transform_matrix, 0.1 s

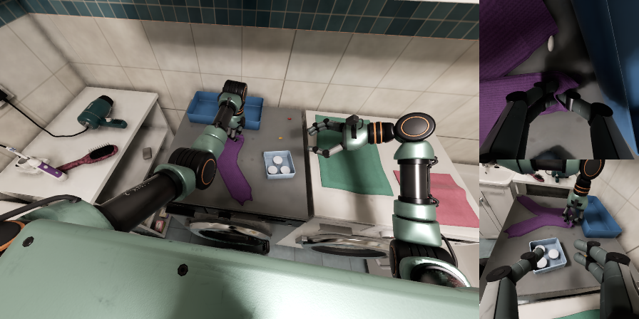R 517 -173 1034, 17 83 -53, 98 -8 19, 46, tips 0 -32 145, 12 30 147, -12 30 147. L 635 101 866, 0 0 -100, 88 -48 0, 0, tips 0 6 142, 12 -8 145, -12 -8 144. Base. Head 9 57. Camera 122 9 1482, 53 8 -84, 15 -99 0
right matrix: -0.121 0.978 0.170 0.517 0.553 -0.076 0.830 -0.173 0.824 0.195 -0.531 1.034; gripper: 0.046; thumb: 0.000 -0.032 0.145; index: 0.012 0.030 0.147; middle: -0.012 0.030 0.147
left matrix: 0.484 0.875 0.002 0.635 0.875 -0.484 -0.001 0.101 0.000 0.002 -1.000 0.866; gripper: 0.000; thumb: 0.000 0.006 0.142; index: 0.012 -0.008 0.145; middle: -0.012 -0.008 0.144
base: 0.000 0.000 0.000
head: 0.149 1.001

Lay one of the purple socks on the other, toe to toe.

right matrix: -0.120 0.978 0.170 0.517 0.553 -0.076 0.830 -0.173 0.825 0.194 -0.531 1.034; index: 0.012 0.031 0.147; middle: -0.012 0.031 0.147
left matrix: 0.487 0.873 0.024 0.632 0.873 -0.486 -0.041 0.102 -0.024 0.041 -0.999 0.875; thumb: 0.000 -0.014 0.130; index: 0.012 0.009 0.136; middle: -0.012 0.008 0.137
head: 0.147 1.000
